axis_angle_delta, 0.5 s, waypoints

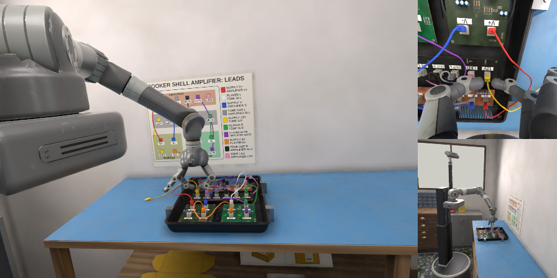R 606 84 60, -1 1 -100, -38 93 1, 14, tips 0 -19 158, 30 123 159, 0 18 160, -30 123 159. Base. Camera -128 -424 437, 85 50 -19, 49 -87 -8

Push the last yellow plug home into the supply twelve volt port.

position: -0.7 -1.3 5.1; rotation: -0.93 -0.36 0.00 22.8; gripper: 1.3; thumb: 0.0 0.0 0.0; index: 0.0 0.3 -0.3; middle: 0.0 -0.1 0.0; ring: 0.0 0.2 -0.2
base: 0.0 0.0 0.0
